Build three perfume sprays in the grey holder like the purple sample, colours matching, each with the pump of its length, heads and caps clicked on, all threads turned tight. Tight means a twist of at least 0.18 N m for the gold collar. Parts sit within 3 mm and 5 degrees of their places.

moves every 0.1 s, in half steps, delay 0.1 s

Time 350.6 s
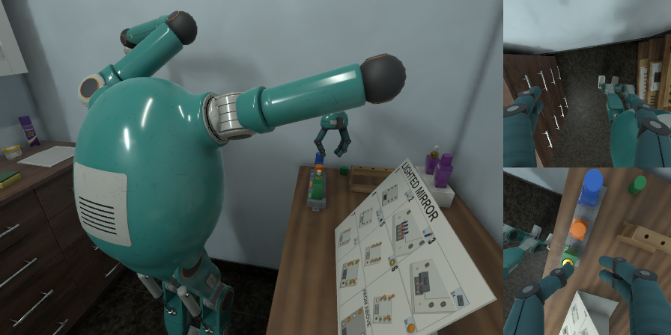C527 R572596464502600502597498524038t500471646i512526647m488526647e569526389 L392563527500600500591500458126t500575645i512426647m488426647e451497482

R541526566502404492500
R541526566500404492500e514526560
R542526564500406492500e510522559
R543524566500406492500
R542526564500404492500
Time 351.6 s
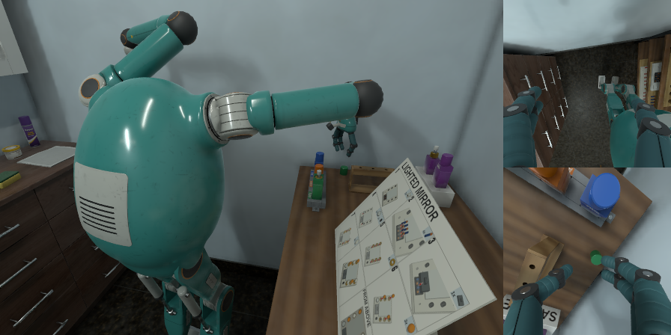C527 R596610499507599508459495591041t500470646i512528647m488528647e574543422 L392563527500600500591500458126t500575645i512426647m488426647e451498482

R523570536498448491500
R512572516499472496500
R505552505501490498500
R502528501501498498500
hold
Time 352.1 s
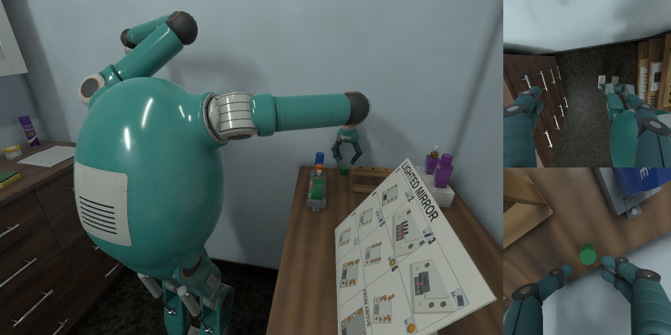C527 R602625508509599510425500566041t500470646i512528647m488528647e572551432 L392563527500600500591500458126t500575645i512426647m488426647e451497482

hold
hold
hold
R499510498
R497522495
R497530495
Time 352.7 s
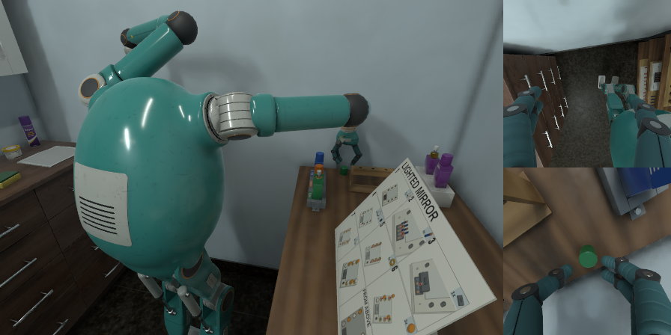C527 R602627507509599510425500566041t500470646i512528647m488528647e572552432 L392563527500600500591500458126t500575645i512426647m488426647e451497482

R498532499
R499528502
R500522500
hold
R500504500
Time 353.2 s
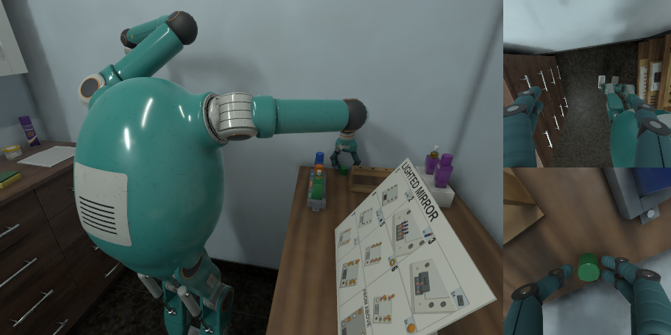C527 R601634507509599510425500566041t500470646i512528647m488528647e572556433 L392563527500600500591500458126t500575645i512426647m488426647e451497482

Rt500505500i500496500m500496500
hold
Rt500505499i500496499m500496499
Rt500503500i500497500m500497500
Rt500505500i500495500m500495500
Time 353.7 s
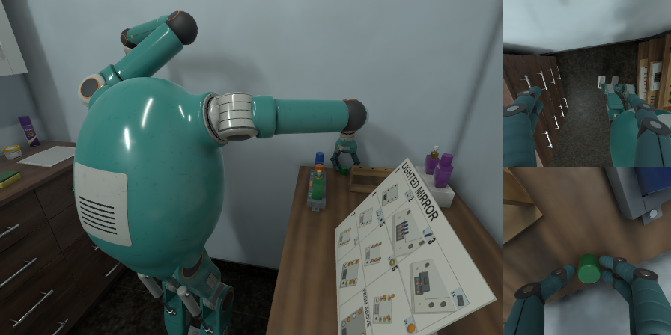C527 R602635507509599510425500566032t500475645i512524646m488525646e572556433 L392563527500600500591500458126t500575645i512426647m488426647e451497482

hold
Rt500504500i500495500m500495500
Rt500502499i500499499m500498499
Rt500507498i500496499m500495499
Rt500511496i500494498m500493498
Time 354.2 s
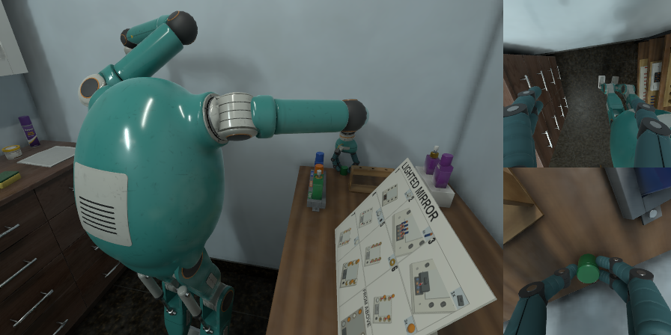C527 R601635507509599510425500566025t500478646i512521646m488521647e572556433 L392563527500600500591500458126t500575645i512426647m488426647e451497482

Ri500493498m500492497
Rt500511496i500491498m500490497
hold
hold
R500482500
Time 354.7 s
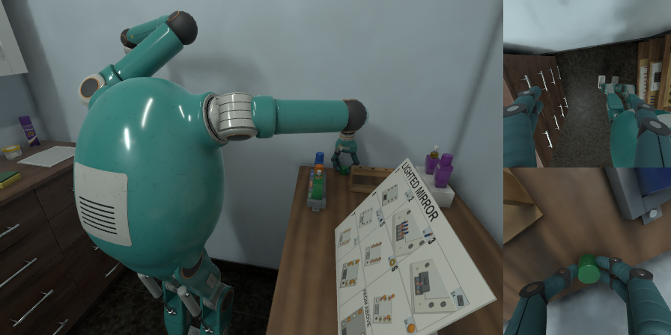C527 R602635507509599510425500566023t500480645i512520646m488521646e572556433 L392563527500600500591500458126t500575645i512426647m488426647e451497482

R499462498
R494434492
R485418481e509450467
R473412463e512440445
R460416445
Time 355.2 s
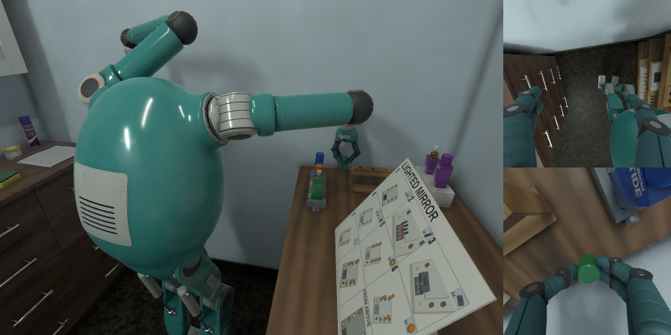C527 R599620504510599511425500566023t500480645i512520646m488521646e573549428 L392563527500600500591500458126t500575645i512426647m488426647e451497482

R446432426t500512496i500491497m500490497
R440440420t500513495i500490496m500489496
R437450415t500514495i500489496m500488496
R435452415
R435452413i500490497
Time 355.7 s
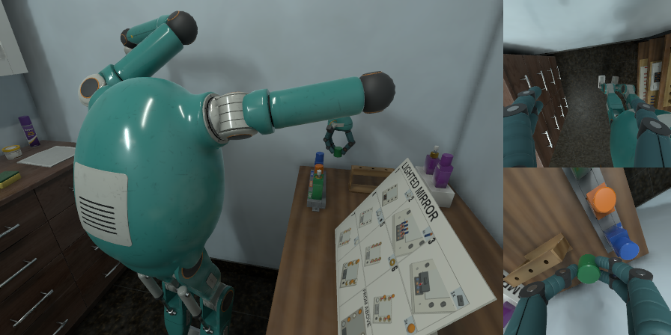C527 R584603484510599511425500566022t500480645i512519646m488520646e574535406 L392563527500600500591500458126t500575645i512426647m488426647e451497482

R435452413
R437452415
R438460418
R447494431
R459532447
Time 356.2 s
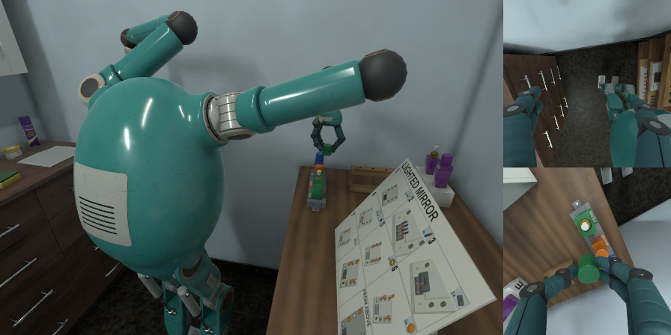C527 R567591462510599511425501566022t500480645i512519646m488520646e566523384 L392563527500600500591500458126t500575645i512426647m488426647e451497482

R477548471
R493542490
R500524500
R502508501
hold
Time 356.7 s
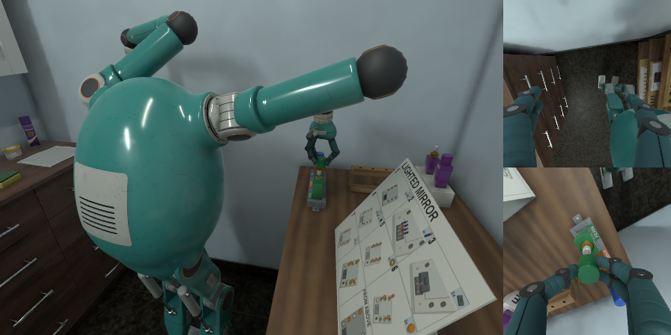C527 R563601457509599510425500566022t500480645i512519646m488520646e563521379 L392563527500600500591500458126t500575645i512426647m488426647e451497482

hold
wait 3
R498500499
R495500495499500502500
R496502493
R494504492499500502500
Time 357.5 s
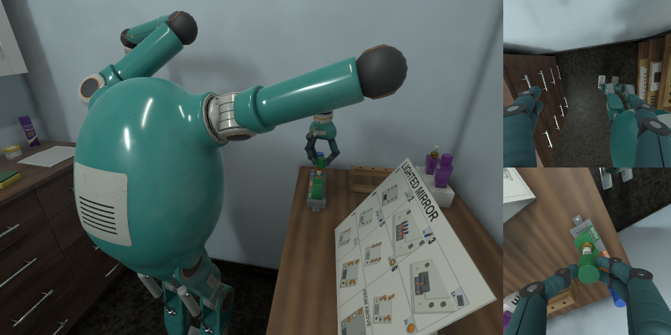C527 R562601456509599510425500566022t500480645i512519646m488520646e563520379 L392563527500600500591500458126t500575645i512426647m488426647e451497482

R494504492498500501500
R495502490498500501500
R496504493499500502500
R497506495
R499510498
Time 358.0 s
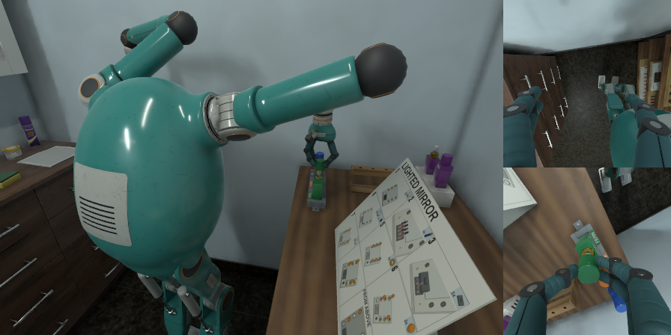C527 R561602454507599509425499566022t500480645i512519646m488520646e562520378 L392563527500600500591500458126t500575645i512426647m488426647e451497482

R500510500
R500510500
R500510500
R498512499
R500512500
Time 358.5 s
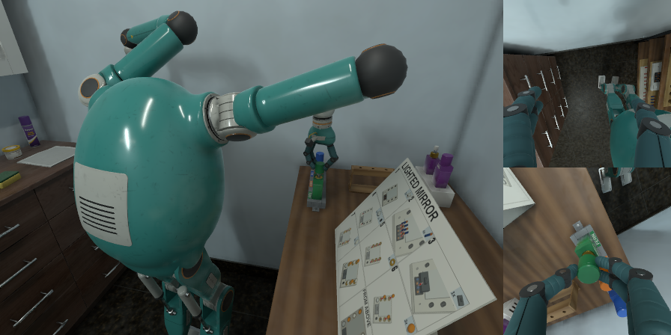C527 R561604454507599509425499566022t500480645i512519646m488520646e563520378 L392563527500600500591500458126t500575645i512426647m488426647e451497482

R500510500
R500510500
R500510500
R500508500
R500506500
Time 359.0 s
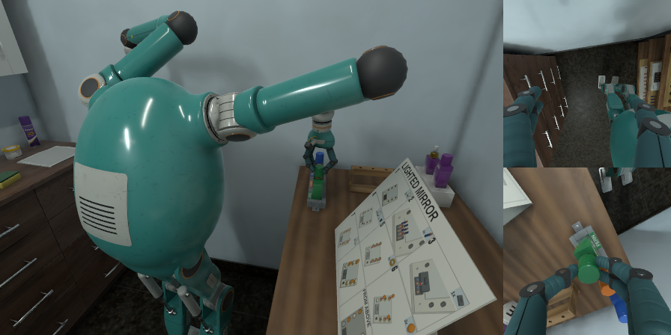C527 R561607454507599509425499566022t500480645i512519646m488520646e564521379 L392563527500600500591500458126t500575645i512426647m488426647e451497482

R500506500
R500506500
R500506500
R500504500
hold
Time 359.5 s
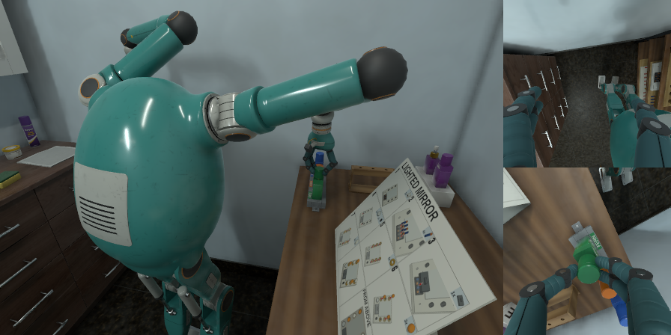C527 R561609454507599509425499566022t500480645i512519646m488520646e564521380 L392563527500600500591500458126t500575645i512426647m488426647e451497482

hold
Rt500520491i500485494m500484494
Rt500522491i500483494m500482494
R500504500
R500510500t500522491
R500512500
R500516500
R500520500
R500524500
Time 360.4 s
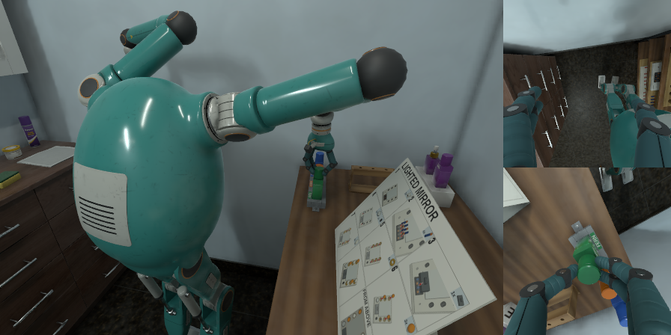C527 R561609454508599510425499566021t500481645i512519646m488520646e564522380 L391563527500600500591500458126t500575645i512426647m488426647e451497482

R500528500
R501528498
R501526498
hold
hold
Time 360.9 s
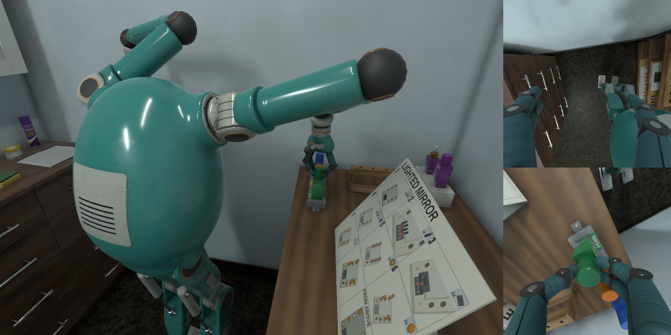C527 R561611454508599510425499566021t500481645i512518645m488519645e565522381 L391563527500600500591500458126t500575645i512426647m488426647e451498482

R501516498
R501510498
R501506498
R501502498t500517493i500488496m500487496
Rt500506498i500496499m500495499
Rt500499500i500501500m500501500
Rt500498500i500502500m500502500
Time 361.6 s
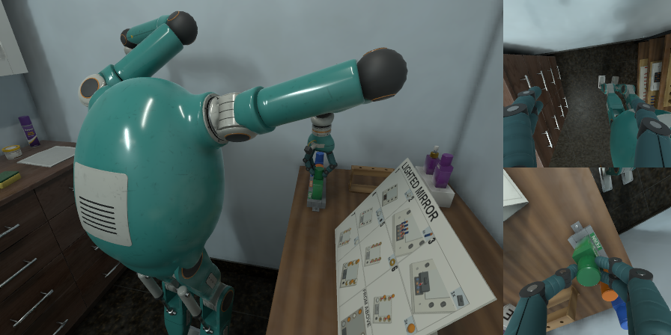C527 R561610454507599510425499566023t500480645i512519646m488520646e564522380 L392563527500600500591500458126t500575645i512426647m488426647e451498482

Rt500497500i500503500m500503500
R500502500t500496500i500504500m500504500
hold
hold
Rt500498500i500502500
Rt500498500
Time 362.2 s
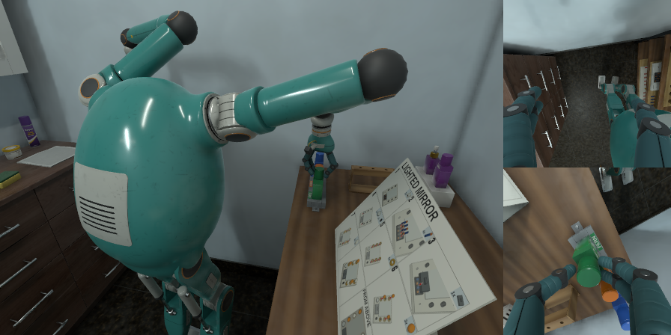C527 R561611454507599509425499566033t500474645i512524646m488525646e565522381 L392563527500600500591500458126t500575645i512426647m488426647e451497482

Ri500502500m500501500
hold
Rt500499500
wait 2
R500488500
R500470500
R498446499
R493430494498500501500i500500501e484490475
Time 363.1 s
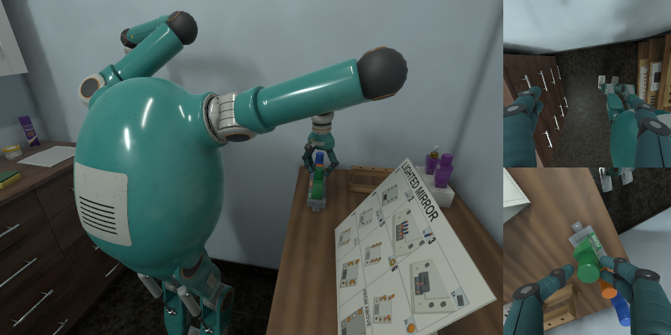C527 R561608454507599509425499566036t500472645i512526646m488526646e564521380 L392563527500600500591500458126t500575645i512426647m488426647e451497482

R476422483495500505500
R460420474491500508500
R454426470490500507500
R458438471490500507500
R471456479492500506500
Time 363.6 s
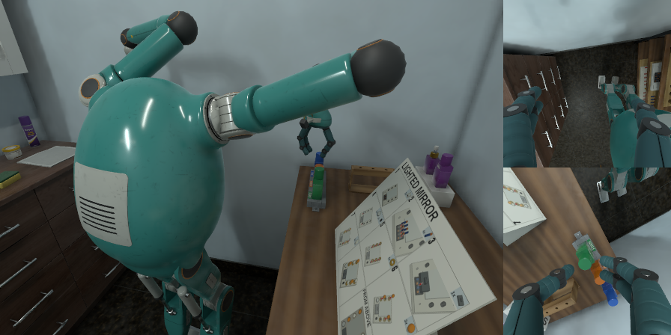C527 R553588449503600504425499566036t500472645i512526647m488526646e559518373 L392563527500600500591500458126t500575645i512426647m488426647e451498482

R481470486495500505500
R490486493
hold
hold
hold
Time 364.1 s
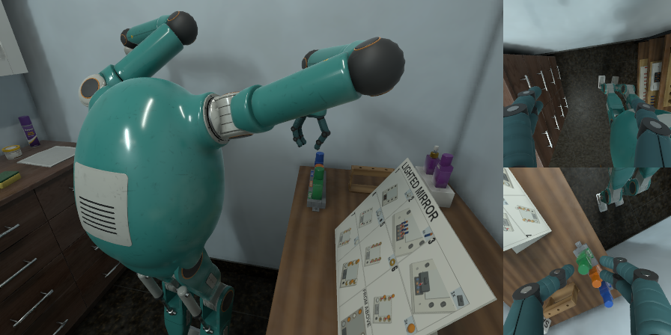C527 R548580446500600500425500566036t500472645i512526647m488526646e557517371 L392563527500600500591500458126t500575645i512426647m488426647e451498482

R500500500
hold
hold
hold
hold
